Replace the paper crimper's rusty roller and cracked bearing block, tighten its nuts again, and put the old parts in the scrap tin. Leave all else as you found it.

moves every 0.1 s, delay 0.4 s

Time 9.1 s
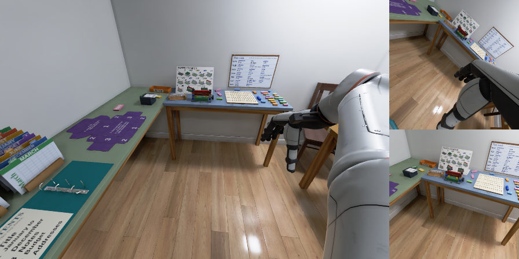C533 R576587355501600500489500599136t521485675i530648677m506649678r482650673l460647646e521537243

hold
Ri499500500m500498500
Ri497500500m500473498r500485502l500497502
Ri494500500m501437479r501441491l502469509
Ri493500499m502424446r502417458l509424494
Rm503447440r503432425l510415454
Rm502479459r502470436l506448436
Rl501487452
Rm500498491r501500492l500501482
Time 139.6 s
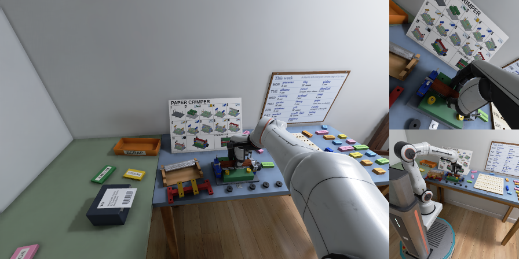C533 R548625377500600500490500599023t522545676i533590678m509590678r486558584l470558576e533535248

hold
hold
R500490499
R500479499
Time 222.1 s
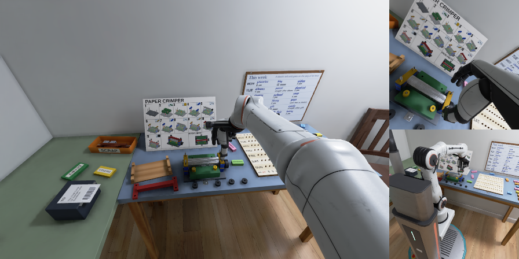C533 R523607381498600501488499599083t521514677i534618678m509618678r486555591l469556583e536535246

R453500480500497500500r500501501
R454501481
R453500481499498501500
R453500481499497501500
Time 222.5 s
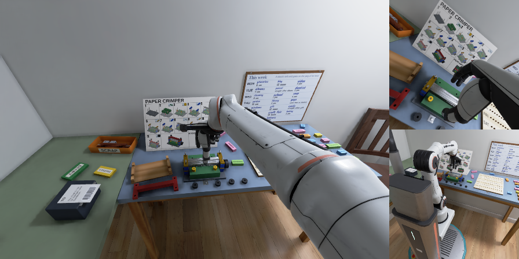C533 R505606373499600501485499599083t521514677i534618678m509618678r486556593l470556585e542537241

R454500481
R453500481499498500500
R453502481499498500500
R458509483499498501500
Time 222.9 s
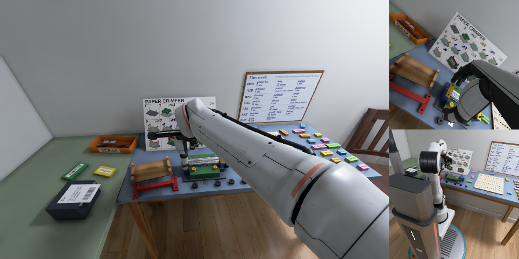C533 R484606365500600501482499598083t521514677i534618678m509618678r486557593l470556585e548536244

R464519485499497501500
R479529491
R493534497499498501500
R500530500
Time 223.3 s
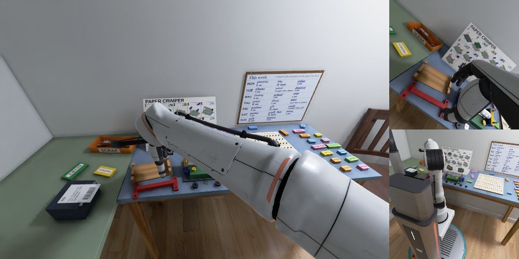C533 R464608357501600501480499598083t521514677i534618678m509618678r486557593l470556585e548535252

R502523500
R502513500
hold
hold
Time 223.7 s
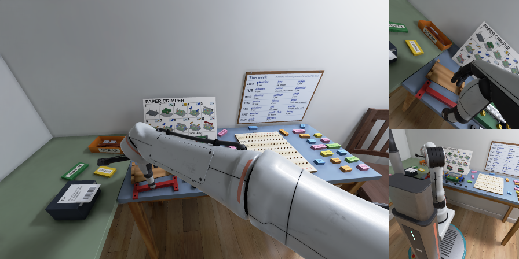C533 R458621354501600500477500597083t521514677i534618678m509618678r486557593l470556585e545534256

hold
hold
R501507500t500503500i500498500m500497500
R502515501t500508500i500492500m500491500
R502518501t500512500i500488500m500488500
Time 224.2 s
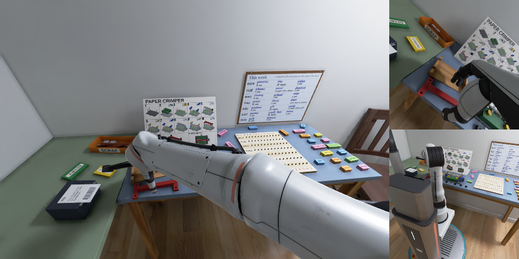C533 R458624354500600500477500597083t521514677i534618678m509618678r486557593l470556585e544534256

R501516500t500511500i500488500m500487500
R501514500t500510500i500487500m500487500
R501510500t500509500i500488500m500489500
R501504500t500510500i500493500m500494500
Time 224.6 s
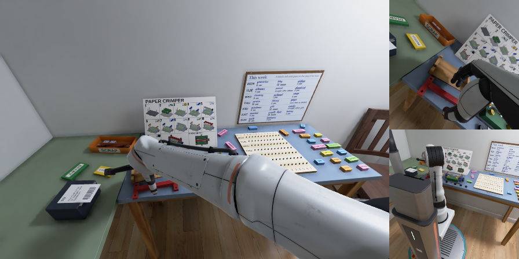C533 R458630355500600500477500597067t521522677i534611678m509610678r486557593l470556585e543534257

Rt500504499i499496499m500496499
Rt501519495i498488497m499489496r500501497l500500497
Rt500502500i500499500m500499500r500501500l500499500
Rt500506499i500497499m500498499r500501498l500500498
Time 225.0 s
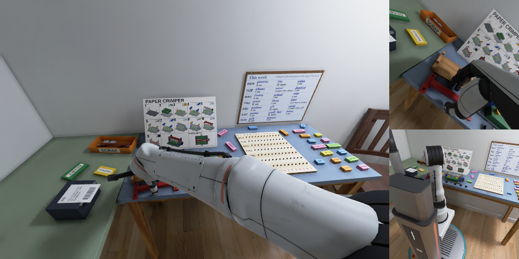C533 R458634355500600500477500597040t522534677i534596679m509596678r486557593l470556585e542534258

R501500499501500500500t499495502i501500501m500500502r500500502l500500502
R500501499t500500501m500497501
Rt500500501i500498501m500497501
Rt500503500i500496500m500495500
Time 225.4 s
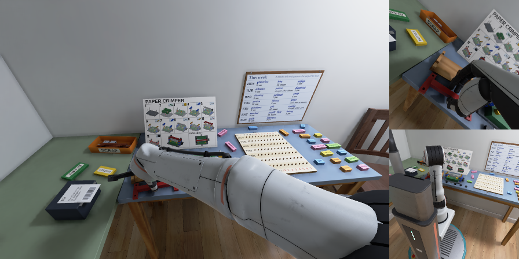C533 R458634355500600500477500597027t522543675i533591677m509592677r486558592l470555583e542534258

R501499500t500504500i500496500m500495500
Ri500495500m500495500
Rt500503500i500496500m501500500
Rt500503500i500495500m500501500
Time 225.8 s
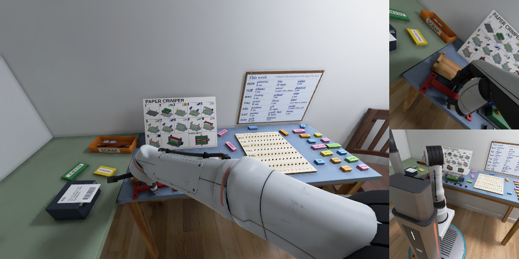C533 R458635354500600501477500597023t522543676i533588678m509587678r486557594l469556585e542534258

Rt500501500i500499500m500498500
Rt501510497i499495498m499493498r500500498l501500498
Rt501519494i498491496m499489496r500500496l501501496
Rt502523492i498488495m499489494r500500496
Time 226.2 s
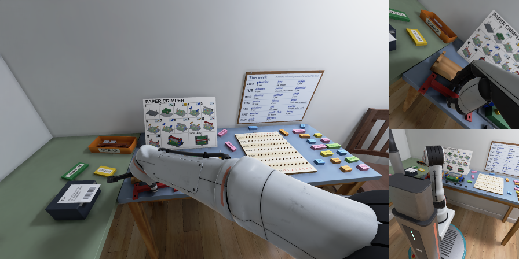C533 R458635355500600501477499597016t522546676i534583678m509585678r486557594l469556585e542534258

Ri498489496r500500496l501501496
Rt502523492i498488496m500489495r500500496l501501497
R501497500r500500496l501501497
R501490500r499501496l500501497
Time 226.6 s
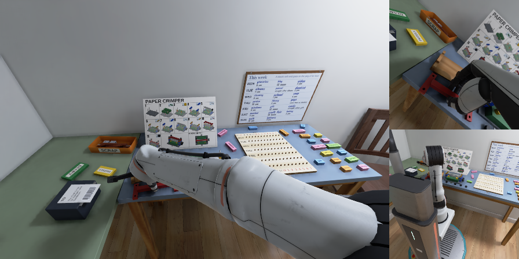C533 R458635354500600500477500597013t522548676i533582678m508582678r486557590l470556581e542534258

R500481500
R500470500r500501496l500501497
R501461500
R501453500500501500500r500501497l500501497
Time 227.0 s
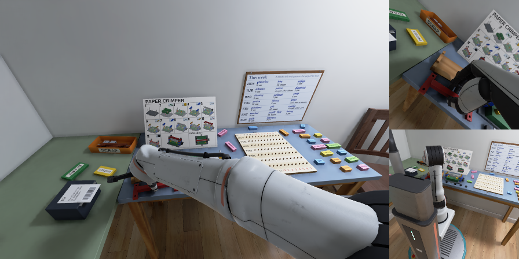C533 R458633354500600500477500597012t522549676i534582678m509582678r486558585l470558577e543534258

R502451500
R511455505499502499500r499502498
R523461512499503499500
R536478518500503500500
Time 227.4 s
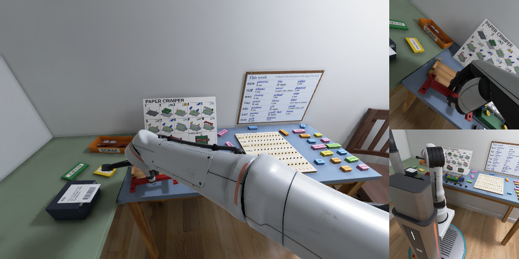C533 R458617355500600501478499597012t522549676i534582678m509582678r486559581l469559574e546535255

R545492522500502500500
R550499524500503500500
R549499524500503500500
R549499524501503499500
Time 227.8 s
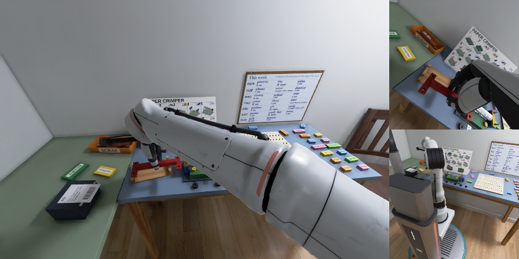C533 R467602359500600500481500598012t522549676i534582678m509582678r486560580l469559573e548535251

R548499524501503499500
R547499523501503499500
R544499522501503499500
R538503518501503499500
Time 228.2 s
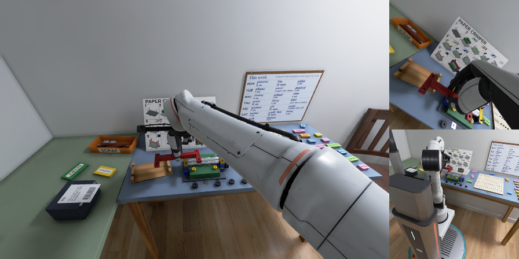C533 R488602370500600500485500599012t522549676i534582678m509582678r486560580l469559573e545536246

R529507514
R516512508
R506514503501501499500
R501509499
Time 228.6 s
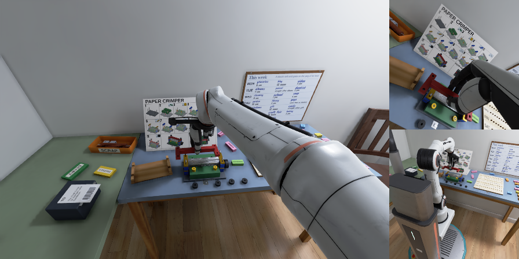C533 R507603379500600500489500599012t522549676i534582678m509582678r486560580l469559573e540535247

R500502499
hold
hold
hold
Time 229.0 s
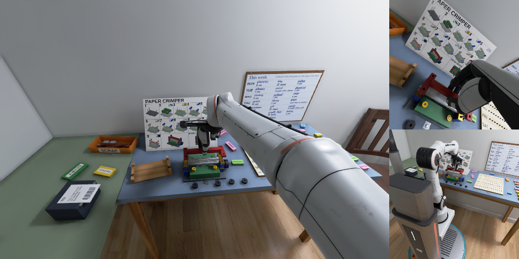C533 R511608381500600500490500599012t522549676i534582678m509582678r486560580l469559573e539535248

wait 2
R500500500
R499501500
R499503501501501500500
R501503501
R501502500
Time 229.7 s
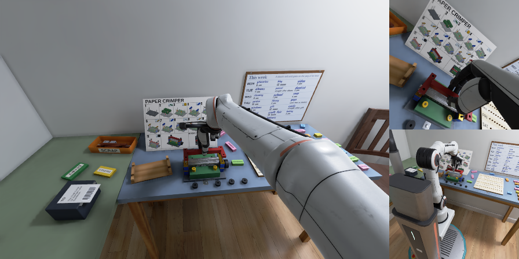C533 R511608382500600501490499599012t522549676i534582678m509582678r486560580l469559573e539535248

R499501500
R498500499
R500499498
R501499498
